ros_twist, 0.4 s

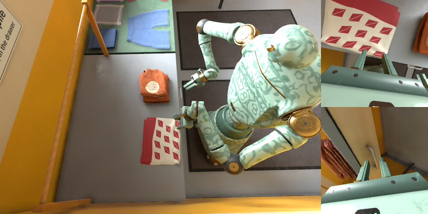R 321 -286 747, 83 3 -55, -55 15 -82, 28. L 489 8 901, 35 -8 -93, -25 -97 0, 44. Base. Camera 674 317 1896, -10 -40 -91, -96 27 -1

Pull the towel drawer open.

right_twist: {linear: {x: 0.038, y: 0.007, z: -0.021}, angular: {x: 0.00, y: 0.00, z: 0.00}}
right_gripper: {position: 0.028}
left_twist: {linear: {x: 0.000, y: 0.000, z: 0.000}, angular: {x: 0.00, y: 0.00, z: 0.00}}
left_gripper: {position: 0.044}
cmd_vel: {linear: {x: 0.000, y: 0.000}, angular: {z: 0.000}}
